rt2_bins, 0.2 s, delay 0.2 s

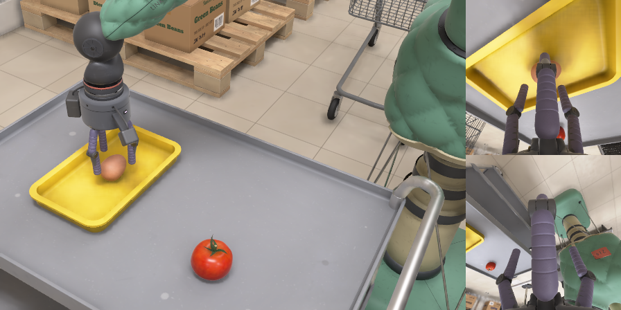R 491 61 926, 0 0 -100, 0 -100 0, 102. L 550 575 701, 0 0 -100, 0 -100 0, 62. Camera 18 1148 1340, 34 -70 -63, -87 -49 6

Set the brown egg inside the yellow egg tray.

0 128 128 128 128 128 128 0 128 128 154 128 128 128 100
